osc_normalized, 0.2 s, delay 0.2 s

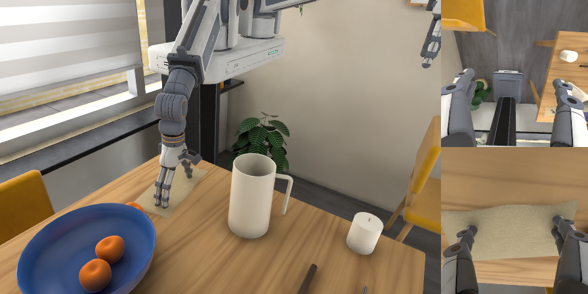R 190 -516 737, 0 0 -100, 17 -99 1, 126, tips 0 -73 146, 12 71 147, -12 72 147. L 665 -80 1104, 0 0 -100, 0 -100 0, 126, tips 0 75 145, 12 -74 147, -12 -74 147. Camera 646 -978 1243, -48 72 -50, 82 57 3

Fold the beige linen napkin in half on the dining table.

[0.000, -0.010, 0.188, 0.066, 0.024, 0.000, -0.61, 0.000, 0.097, 0.023, 0.000, -0.084, 0.025, 0.000, -0.069, 0.027, 0.000, 0.000, 0.000, 0.000, 0.000, 0.000, -1.00, 0.000, 0.000, 0.000, 0.000, 0.000, 0.000, 0.000, 0.000, 0.000]
